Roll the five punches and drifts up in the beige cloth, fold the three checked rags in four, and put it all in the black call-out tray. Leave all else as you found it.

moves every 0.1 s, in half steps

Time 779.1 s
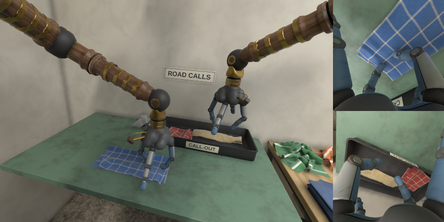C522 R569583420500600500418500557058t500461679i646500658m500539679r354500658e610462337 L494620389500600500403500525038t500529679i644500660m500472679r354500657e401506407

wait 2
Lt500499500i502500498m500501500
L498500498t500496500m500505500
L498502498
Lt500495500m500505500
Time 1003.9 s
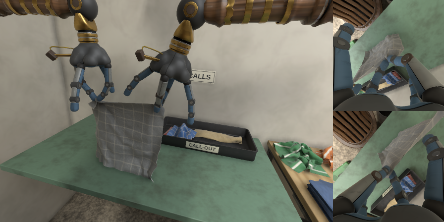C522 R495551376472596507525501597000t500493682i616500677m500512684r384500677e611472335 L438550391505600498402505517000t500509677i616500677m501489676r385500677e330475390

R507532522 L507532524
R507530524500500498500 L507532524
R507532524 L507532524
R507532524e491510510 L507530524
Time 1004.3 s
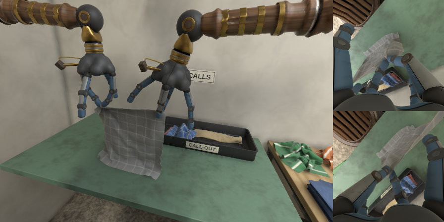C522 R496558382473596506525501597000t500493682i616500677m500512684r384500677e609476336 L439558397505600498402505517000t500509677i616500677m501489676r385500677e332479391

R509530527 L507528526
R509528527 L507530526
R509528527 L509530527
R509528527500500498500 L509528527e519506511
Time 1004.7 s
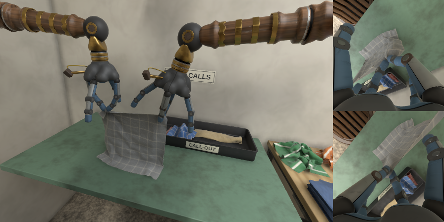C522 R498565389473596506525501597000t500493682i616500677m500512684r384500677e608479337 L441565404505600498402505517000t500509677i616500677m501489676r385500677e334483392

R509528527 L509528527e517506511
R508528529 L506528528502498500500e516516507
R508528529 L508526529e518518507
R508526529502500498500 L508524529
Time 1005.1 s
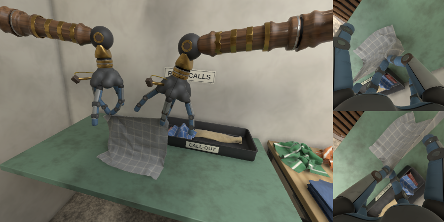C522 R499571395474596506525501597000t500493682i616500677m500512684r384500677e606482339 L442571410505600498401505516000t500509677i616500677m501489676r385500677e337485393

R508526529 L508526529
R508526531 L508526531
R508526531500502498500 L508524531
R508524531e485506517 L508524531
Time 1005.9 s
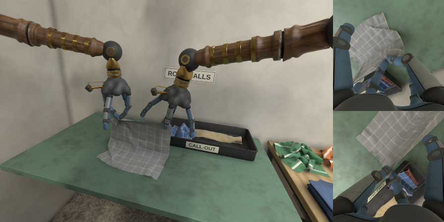C522 R503583411476597505525501597000t500493682i616500677m500512684r384500677e600487345 L447583426505600498401505516000t500509677i616500677m501489676r385500677e345491396

R510516535 L510516537e523502513
R510516535 L510516535
R510516537502500498500e479504521 L510514535
R510514537 L510512537
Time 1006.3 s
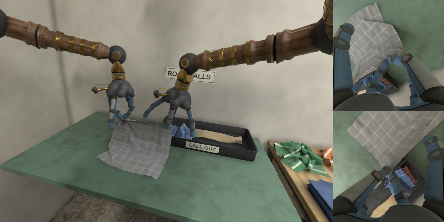C522 R506587420477597506525500597000t500493682i616500677m500512684r384500677e597489348 L449586434505600498401505516000t500509677i616500677m501489676r385500677e350492399

R510510535500500498500 L510510537
R509508527 L506508528
R505502518500500498500 L505502518
R504498508 L504498508
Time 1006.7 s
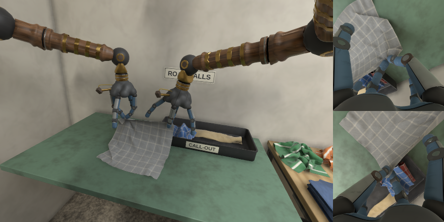C522 R507589425478597505525501597000t500493682i616500677m500512684r384500677e594489351 L450588440505600498401505516000t500509677i616500677m501489676r385500677e353493400

hold
hold
hold
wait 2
R502498498
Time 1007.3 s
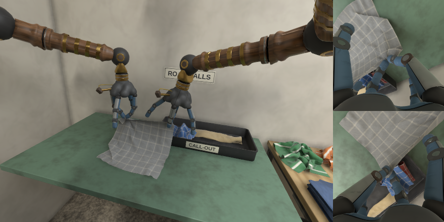C522 R507589426478597505525501597000t500493682i616500677m500512684r384500677e594489351 L450588441505600499401505516000t500509677i616500677m501489676r385500677e354493401

R502498498
hold
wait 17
R498500492502500500500 L498500492
R495500484504500498500 L497502486500502502500
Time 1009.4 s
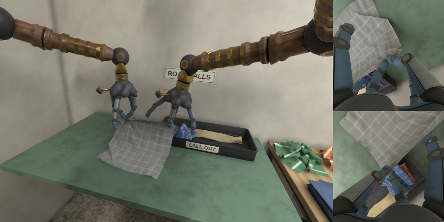C522 R507588426478597505525500597000t500493682i616500677m500512684r384500677e594489351 L450588440505600499401505516000t500509677i616500677m501489676r385500677e353493400

R490502471504500498500 L495502478
R488504463504502496500e506498494 L494504472500504502500
R488506459506502496500e506498494 L492506467
R488506461506500496500e506502492 L492506465500504502500
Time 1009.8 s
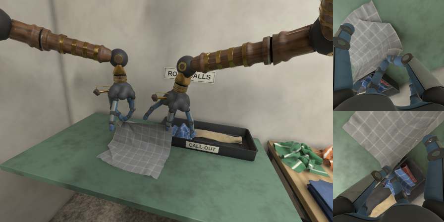C522 R505590419481598510526495596000t500493682i616500677m500512684r384500677e596489349 L449590435504600499402504518000t500509677i616500677m501489676r385500677e351493399

R486506461506500496500e506504492 L492508465
R488508461506500496500 L492508465
R490508461508500496500 L492508463e490504493
R490508461508502494500 L492508463e490504493
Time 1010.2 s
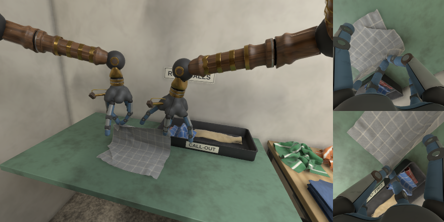C522 R503592411483597515526489596000t500493682i616500677m500512684r384500677e598490346 L447592427503600499402503520000t500509677i616500677m501489676r385500677e348494397

R490508461508502494500 L490508463e488506491
R490512461508500494500 L490510463
R490512463508500494500 L492510463
R490512463508502494500 L492512463
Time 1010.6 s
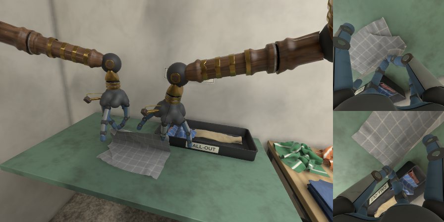C522 R500594403488597522526482595000t500493682i616500677m500512684r384500677e598494344 L445594420503600499402503520000t500509677i616500677m501489676r385500677e345496395

R490514463506502496500e496518496 L492514463
R492516463506500496500e496518496 L492516465
R492518463508500494500e496522494 L492516467
R492518465508502494500e494524494 L492516467
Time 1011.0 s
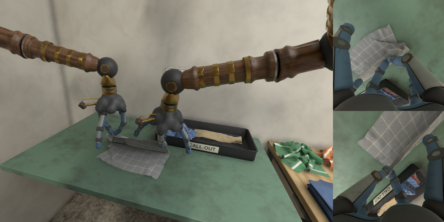C522 R499598396491596527526476593000t500493682i616500677m500512684r384500677e598498343 L443598413503600499402503520000t500509677i616500677m501489676r385500677e343499392

R490518465506502496500 L492516467
R492520467506500496500 L492520467
R492522467508500494500 L494522470
R494524470508502492500 L494522470
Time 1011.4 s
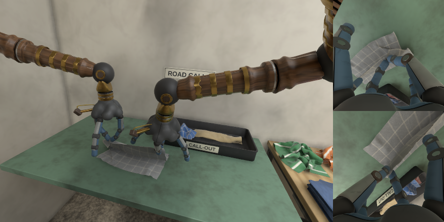C522 R497602389495594533526470592000t500493682i616500677m500512684r384500677e596504341 L441602406503600499402503520000t500509677i616500677m501489676r385500677e341502389

R492526469506502494500 L494524472
R492526471506500494500e484526499 L493526474
R491528473508500492500e482526503 L493528474
R493528474508502492500e480530501 L495528476
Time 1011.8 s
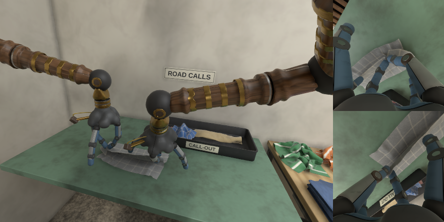C522 R495608384499593538525463590000t500493682i616500677m500512684r384500677e593511340 L440608400503600499402503520000t500509677i616500677m501489676r385500677e339505387

R493530474506502492500e480532499 L495528478
R495530478506502494500e480528499 L495528480
R497524484504502494500 L497524484
R499516490502500494500 L499516490
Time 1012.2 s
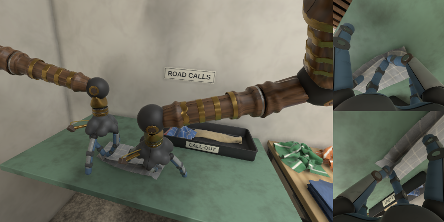C522 R494614379504591542524459588000t500493682i616500677m500512684r384500677e589517340 L439614396503600498402503520000t500509677i616500677m501489676r385500677e339509384

R500508494
hold
L500498498502502500500
hold
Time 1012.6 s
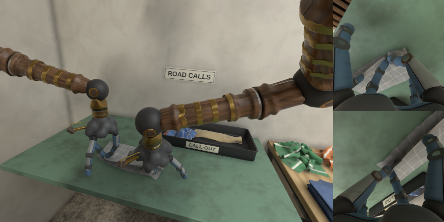C522 R494616379506591542523458588000t500493682i616500677m500512684r384500677e588518340 L438616396503600499402503520000t500509677i616500677m501489676r385500677e339509384

L500498498500500500500
hold
R500500498 L500500498
R498500496502502498500 L500504496
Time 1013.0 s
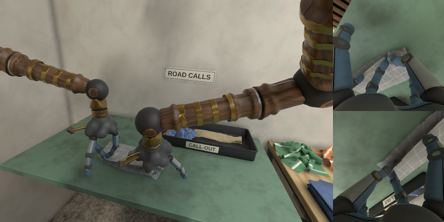C522 R494616379506591542523458588000t500493682i616500677m500512684r384500677e588518340 L438616396503600499402503520000t500509677i616500677m501489676r385500677e339509384

R498502492 L500508492502500502500
R499502490502502496500 L500510492502502504500
R498502492 L500508492
R498502492504500496500 L500508494502500502500
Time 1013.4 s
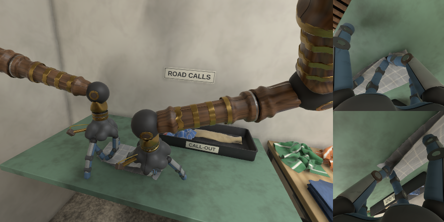C522 R493616378508590543524456587000t500493682i616500677m500512684r384500677e586520340 L438618395502600499402502521000t500509677i616500677m501489676r385500677e340511384

R498502492 L500508494502500504500
R498500492502502498500 L500506494
hold
R500500498500500500500
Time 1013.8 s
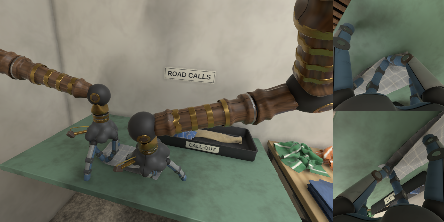C522 R493617377510589545524454586000t500493682i616500677m500512684r384500677e584522340 L438619394500600500402500521000t500509677i616500677m501489676r385500677e342512385

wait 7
L500500498
hold
hold
Lr499500500
Lt500494497i505500497m499508496r494500498
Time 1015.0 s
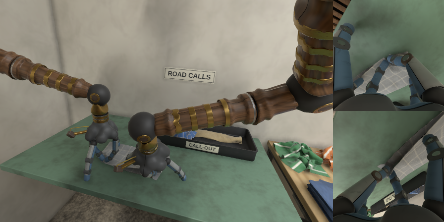C522 R493617377510589545523454586000t500493682i616500677m500512684r384500677e584522340 L438619394500600500402500521000t500509677i616500677m501489676r385500677e342512385

L496500498t500500499i517500491m499502499r481500490
L494500500t500508501i524500485m499494502r477500487
L494498500t500506501i520500487m499496502r480500487
L494498500t500511502i516500488m500489503r485500489
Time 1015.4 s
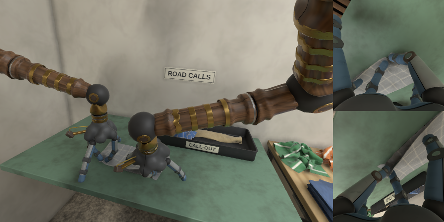C522 R493617377510589545523454586000t500493682i616500677m500512684r384500677e584522340 L437620395500600500402500521010t500515678i638500663m500485678r361500663e341511384

L494500500t500504501m500496502r493500494
L494500500t500507500m500492500r495500496
L496500500t500501500m500499500r495500496
L496502500t500506500m500493500
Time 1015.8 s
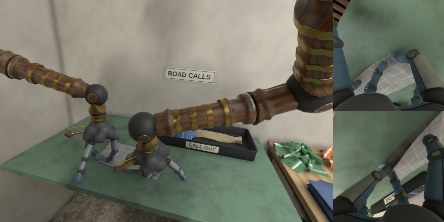C522 R493617377510589545523454586000t500493682i616500677m500512684r384500677e584522340 L436620395500600500402500521022t500521679i646500658m500479679r356500659e340511384

L494500498t500502500m500497500
L492500500t500508500m500491500
L494500500t500507500m500491500
Lm500491500
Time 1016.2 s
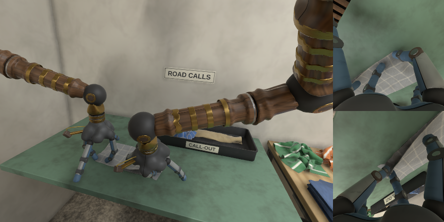C522 R493617377510589545523454586000t500493682i616500677m500512684r384500677e584522340 L434620395500600500402500521037t500528679i646500658m500472678r356500659e339510383

Lm500493501
Lm500495501
L500500498t500496498i499500501m500505498r500500499
Lt500492497i495500504m500512496r503500503
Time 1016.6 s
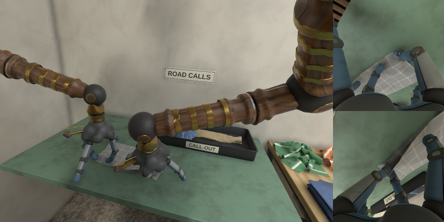C522 R493617377510589545523454586000t500493682i616500677m500512684r384500677e584522340 L434620395500600500402500521041t500529678i646500658m500469678r356500659e339510383

Lt500490496i491500508m500515494r507500506
Lr508500506
Lt500496498i492500506r509500507
Lt500499500i492500506m500501500r507500505
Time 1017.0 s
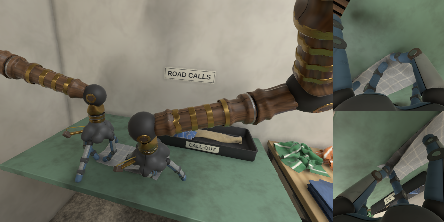C522 R493617377510589545523454586000t500493682i616500677m500512684r384500677e584522340 L434620395500600500402500521017t500520675i637500665m500483672r365500667e339510383

Lt500502502i492500506m500497503r507500505
Rt500516491 Lt500504503i492500505m500494504r503500502
Rt500509494i508500496m500483490r492500496 Li498500501r501500500
Rt500495497i520500489m500499494r480500489 Li503500497m500496502r496500497
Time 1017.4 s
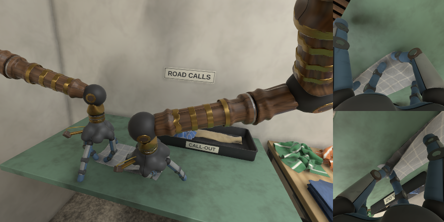C522 R493617377510589545523454586000t500492682i619500675m500511684r381500675e584522340 L434620395500600500402500521025t500523677i628500671m500478676r371500671e339510383

Rt500492495i522500487m500513497r479500488 Lt500501501i504500497m500497502
Rt500484499i520500487m500517499r484500489 Lt500501501i503500498m500497502r497500498
Rt500485499i514500489m500513498r485500489 Lt500501501i504500497r497500498
Rt500492501m500505499 Li505500496r496500497
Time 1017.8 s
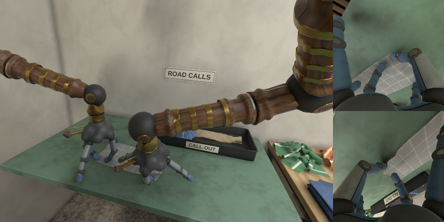C522 R493617377510589545523454586026t500479679i642500661m500524680r361500663e584522340 L434620395500600500402500521028t500523678i633500668m500476677r367500668e339510383

Rm500499498 Li506500495r495500496
Rt500501500i504500496m500499500 Li506500496r495500496
Li505500497r495500496
Li503500498m500498501
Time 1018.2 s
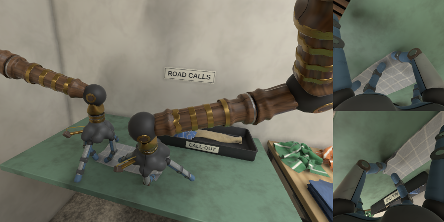C522 R493617377510589545523454586026t500477679i643500661m500523679r354500658e584522340 L434620395500600500402500521028t500524678i641500662m500476677r360500663e339510383

Ri503500497 Li501500499r497500497
Li502500498
R500498496 L502498498r498500498
R501496488i503500497 L502490498
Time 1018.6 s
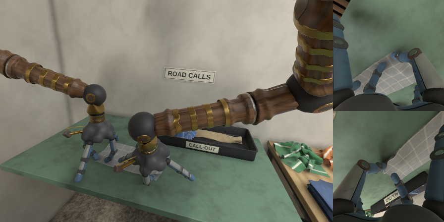C522 R493617376510589545523454586026t500477679i641500662m500523679r354500658e584522340 L434620395500600500402500521029t500524678i639500663m500475678r358500661e339510383

R501492480498498500500t500498500m500502500 L500480498500502498500
R501486474496494498500i503500497 L496464498i505500496
R500478472494492496500i503500497e503480514 L492452498t500505501m500497501r496500497
R499470476492490496500i503500497 L488450499i505500496
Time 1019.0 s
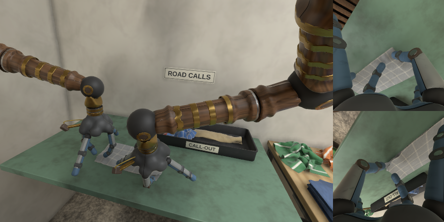C522 R493613371509590542518457588030t500475679i640500663m500525679r354500658e585520341 L433612395501600500402501522033t500526679i642500661m500473679r355500658e336506383

R501478488494492496500i503500497 L490470499i504500496
R502494494i503500497
Ri503500497 Lm500499500
R502500498
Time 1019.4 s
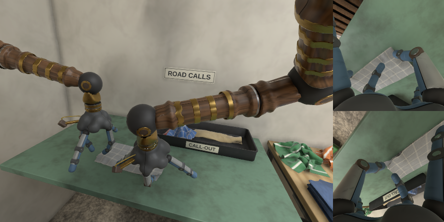C522 R493612370510591541515458590030t500475679i637500665m500525679r354500658e586517342 L432609395501600500402501522037t500529679i645500658m500472679r354500657e334504383

Rt500499500i505500496m500501500
R500494498498496500500t500495500i506500495m500505500 L498492498t500501500m500499500
R500486498496492498500 L492482498
R500476500492488496500i505500496 L484470499
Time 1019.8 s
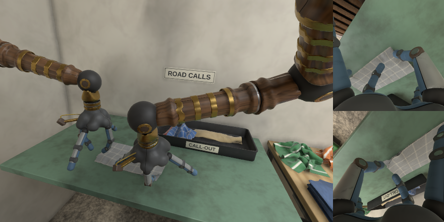C522 R493610370509592539511460591038t500471679i640500663m500529679r354500658e586516343 L431607395501600500402501522039t500530679i646500658m500471679r354500657e333503383

R500468502490484495500i505500496 L474460501
R498468502488480495500 L468454502
R498470502488480493500t500499500i505500496m500501500e498452534 L466456502
R496472506488478495500t500493500m500507500 L464460502
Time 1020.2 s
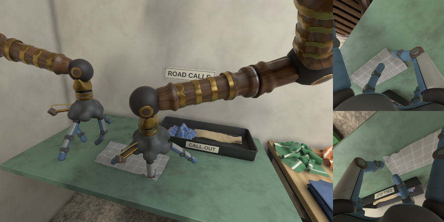C522 R492603371508594532495468595040t500470679i645500659m500530679r354500658e586507349 L423597396501600500402501522039t500530679i646500658m500471679r354500657e326495380

R496476506486476495500t500491500m500509500 L464464502500500502500
R493478510486474495500 L462466502
R489480513488472495500i502500498 L458468504
R485482517488472497500 L454470503
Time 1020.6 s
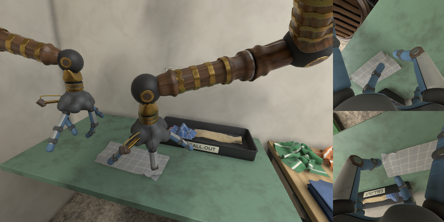C522 R491599373506597525477477595057t500462679i644500659m500538679r354500658e585497356 L415591397500600500402500522039t500530679i646500658m500471679r354500657e319487376

R483484519488474497500e482454533 L454470503
R483484521488472497500 L456472504
R481486523488470497500t500499500m500501500 L456474504
R479490525488472497500t500493500i503500497m500507500 L458474504
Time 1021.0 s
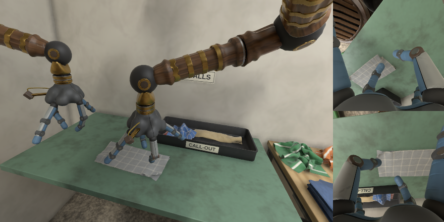C522 R485596378503599516454487588059t500461679i644500660m500539679r354500658e580488363 L404585399500600500402500522039t500530679i646500658m500471679r354500657e311480369

R476494527490470497500t500491500m500509500 L462474504
R476498529490468497500e466472528 L468476504
R474500531492468500500e466474526 L470480502
R472500532492468502500e465478524 L472482502
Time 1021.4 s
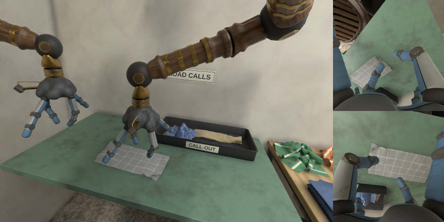C522 R479596385502600509434494575075t500452679i644500660m500547679r354500658e573482369 L396580400500600500402500522039t500530679i646500658m500471679r354500657e307473363

R472500534494470500500 L472480502
R472502534494470500500 L476482501
R472504532492468500500t500499500m500501500 L476484501
R474502533494468500500t500495500m500505500 L478484501
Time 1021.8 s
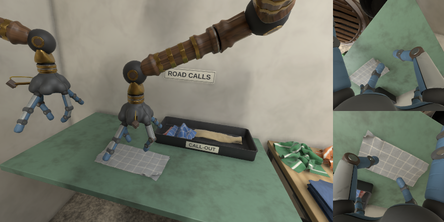C522 R474597392501600504419498559076t500452679i644500660m500548679r354500658e565479374 L391577401500600500402500522039t500530679i646500658m500471679r354500657e303469358

R476504531494470502500 L478486501e495482490
R476512531496472502500 L478486499e495480490
R476520533498472500500t500499500 L476484499
R480522527500476500500e463510512 L480488497
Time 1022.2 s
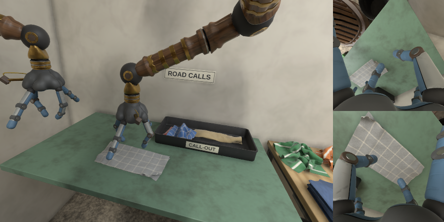C522 R467600400500600500407500537085t500448679i644500660m500552679r354500658e557480377 L385574401500600500402500522039t500530679i646500658m500471679r354500657e301464354

R487520515500482500500e471510508 L488492497
R496512506500490500500e486510503 L496496498
Re494504502
R504498498
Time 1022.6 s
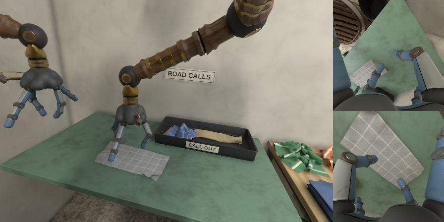C522 R466602402500600500405500531085t500448679i644500660m500553679r354500658e553480378 L384573401500600500402500522039t500530679i646500658m500471679r354500657e300463353

L500498496
hold
hold
L502498498
L504498498
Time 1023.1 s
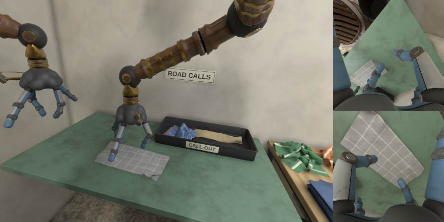C522 R466602402500600500405500531085t500448679i644500660m500553679r354500658e554480378 L384573401500600500402500522039t500530679i646500658m500471679r354500657e300463353

hold
hold
R500506498
R500516498
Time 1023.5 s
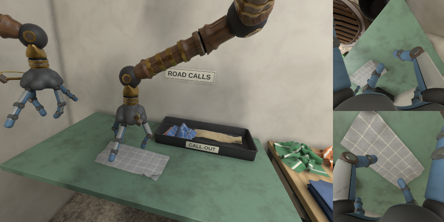C522 R466603402500600500405500531085t500448679i644500660m500553679r354500658e553481378 L384573401500600500402500522039t500530679i646500658m500471679r354500657e300463353

R502526496
R502532496500498502500
R502536498
R502538498e486522499
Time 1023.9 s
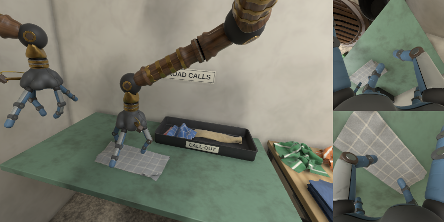C522 R466609402500600500405500530085t500448679i644500660m500553679r354500658e553486377 L384573401500600500402500522039t500530679i646500658m500471679r354500657e300463353

R502538498
R502534498
R502528496
R502518498
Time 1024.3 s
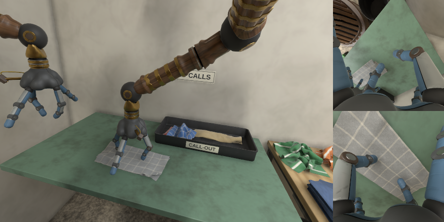C522 R466617402500600499405500530085t500448679i644500660m500553679r354500658e551491377 L384573401500600500402500522039t500530679i646500658m500471679r354500657e300463353

R500508496
hold
hold
hold
hold
